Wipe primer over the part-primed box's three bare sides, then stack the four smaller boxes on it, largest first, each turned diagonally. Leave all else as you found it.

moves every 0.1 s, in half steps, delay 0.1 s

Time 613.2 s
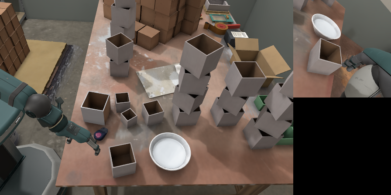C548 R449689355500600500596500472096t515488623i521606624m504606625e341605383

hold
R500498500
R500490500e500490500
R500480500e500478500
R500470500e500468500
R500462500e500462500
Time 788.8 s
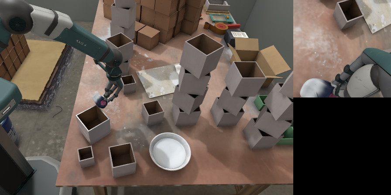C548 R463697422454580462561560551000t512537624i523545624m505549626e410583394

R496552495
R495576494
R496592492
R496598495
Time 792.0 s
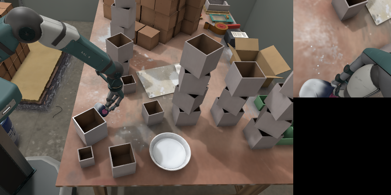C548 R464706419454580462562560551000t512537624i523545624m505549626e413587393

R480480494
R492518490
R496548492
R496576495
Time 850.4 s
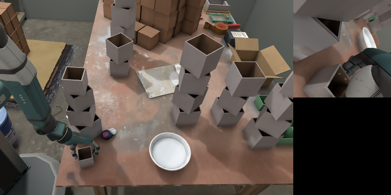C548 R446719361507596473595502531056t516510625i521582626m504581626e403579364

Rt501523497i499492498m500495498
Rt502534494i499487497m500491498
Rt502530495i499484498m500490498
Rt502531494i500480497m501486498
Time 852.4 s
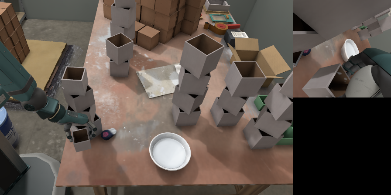C548 R446685364508596472594502535054t516511625i522580625m505580626e375554366

R500396514499494502500
R500396514498494499500
R501396513
R500396514500496500500
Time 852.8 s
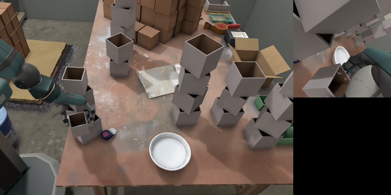C548 R446662367510595472592502538054t516511625i522580625m505580626e354547367

R500396514499496502500
R500398514499494502500
R501398516498494499500
R499398519498494499500
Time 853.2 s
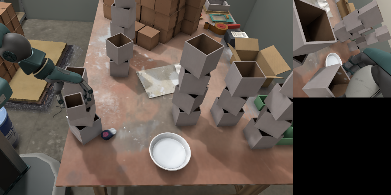C548 R445640370510595471591503541054t516511625i522580625m505580626e338545367

R496402531500492500500
R494414547500488500500
R490446571500480500500
R484478591498474499500
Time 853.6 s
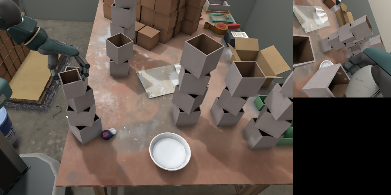C548 R445619376513595472588502548054t516511625i522580625m505580626e329545366

R479494602500472500500
R475498600500474500500
R482502565500482500500t502532493m500486496
hold
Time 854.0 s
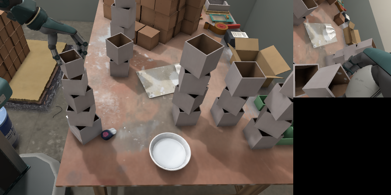C548 R441616396519595474577503564054t516511625i522580625m505580626e328545365

hold
R499500504
hold
hold
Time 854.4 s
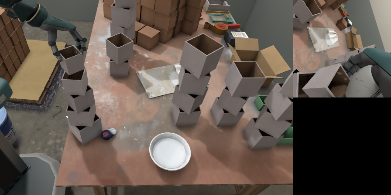C548 R440616399520595474575503566054t516511625i522580625m504580625e328545365

hold
R499500502
hold
hold
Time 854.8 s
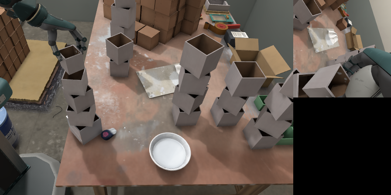C548 R440616399519595474575502566054t516511625i522580625m504580625e328545365

R500500500
hold
R500506500
R500516500
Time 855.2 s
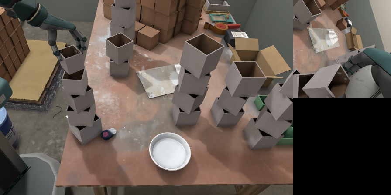C548 R440616399519595474575502566054t516511625i522580625m504580625e328545365

R501524498
R501526498
R500522500
R498518499
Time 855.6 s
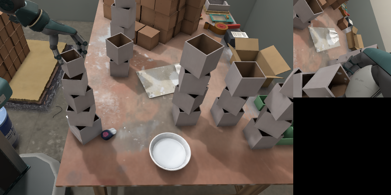C548 R440620399520595474575502566054t516511625i522580625m504580625e329545365

R498512499
hold
R500500500
hold
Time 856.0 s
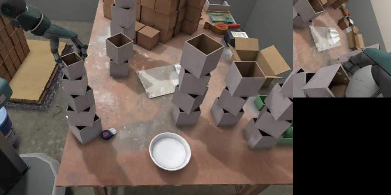C548 R440623399520595474575502566054t516511625i522580625m504580625e330545365

hold
Rt500516498i499490499m500493498
Rt499500500i500499500m500499500
Rt500498500i500502500m500502500
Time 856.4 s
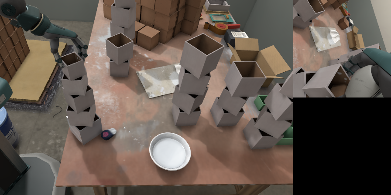C548 R440623399519595474575502566054t516511625i521580625m504580625e330545365

Rt500497500i500504500m500504500
Rt500492500i500511500m500511500
R500500500t500488500i500514500m500514500
Rt500492500i500509500m500510500
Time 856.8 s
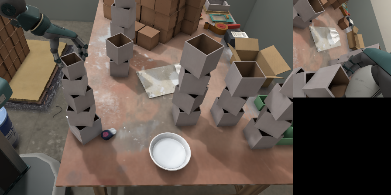C548 R440623399520595474575502566064t516506625i521586625m504585625e330545365

Rm500504500
R500490500t499501500
R500472500
R500452500
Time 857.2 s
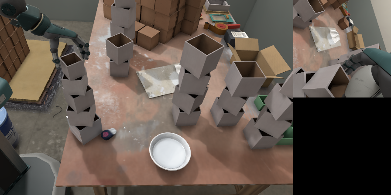C548 R440622399520595474575502566081t516498625i521595626m504595625e330545365

R500438500
R500446500
R498474499
hold
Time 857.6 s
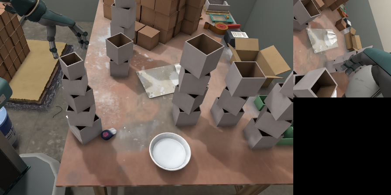C548 R440611399520595474575502566081t515499625i521595626m504595625e327545364

hold
hold
hold
R501500498
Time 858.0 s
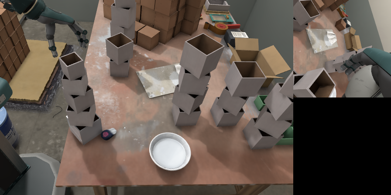C548 R440611399520595474575502566081t515499625i521595626m504595625e327545364

hold
hold
hold
R502470482500504500500
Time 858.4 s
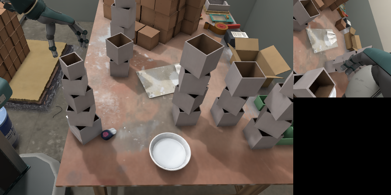C548 R440611399520595474575502566081t515499625i521595626m504595625e327545364

R504446462500510500500
R505456436500518500500
R507480415500522500500
R510492405500524500500
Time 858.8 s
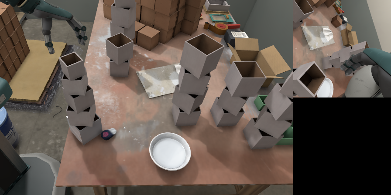C548 R440603392518595473580502560080t515499625i521595626m504595625e325545364

R510496400500526500500
R510496397500526500500
R510494397498526499500
R510494397497526501500
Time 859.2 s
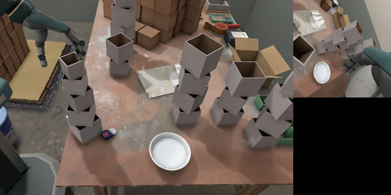C548 R442602372512595471590502544080t515499625i521595626m504595625e323545366

R508496404499524502500
R505498436
R500500471498506499500
hold
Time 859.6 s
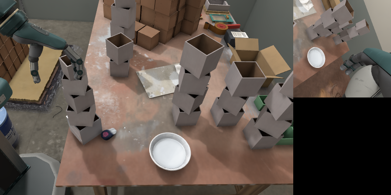C548 R444601355507595469595503530080t515499625i521595626m504595625e326545368

R499500494
hold
hold
hold
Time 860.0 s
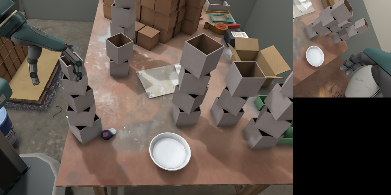C548 R444601354507595469596502529080t515499625i521595626m504595625e325545368

R499500497
hold
hold
hold
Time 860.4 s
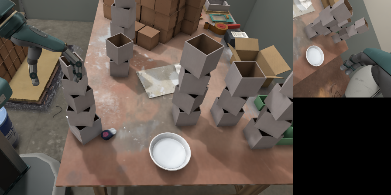C548 R444601353507595469596502529080t515499625i521595626m504595625e326545368

hold
hold
hold
hold
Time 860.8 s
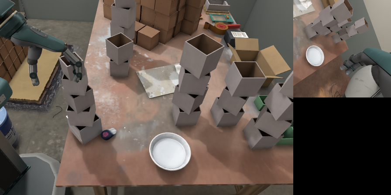C548 R444601353507595469596502529080t515499625i521595626m504595625e326545368

hold
hold
hold
hold
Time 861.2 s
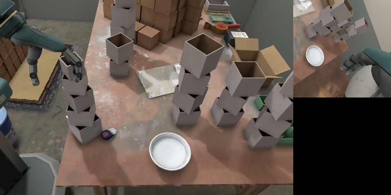C548 R444601353507595469596502529080t515499625i521595626m504595625e326545368

hold
hold
hold
hold
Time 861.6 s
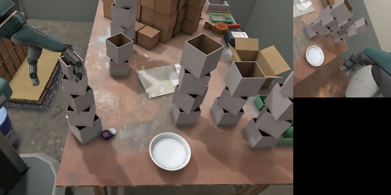C548 R444601353507595469596502529080t515499625i521595626m504595625e326545368

done
